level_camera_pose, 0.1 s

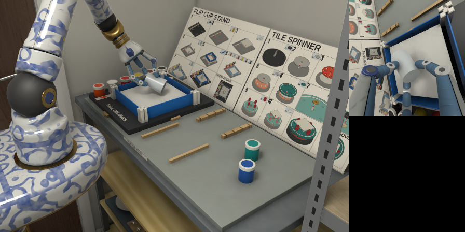R -102 517 1199, 58 79 -19, -76 61 22, 42, tips 0 -27 146, 26 14 147, -26 15 146. Base. Camera 644, -1 49 87, 100 3 0
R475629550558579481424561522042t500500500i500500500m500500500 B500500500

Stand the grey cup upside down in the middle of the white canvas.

R475628550545588485415547525027t500504499i492498498m507497499
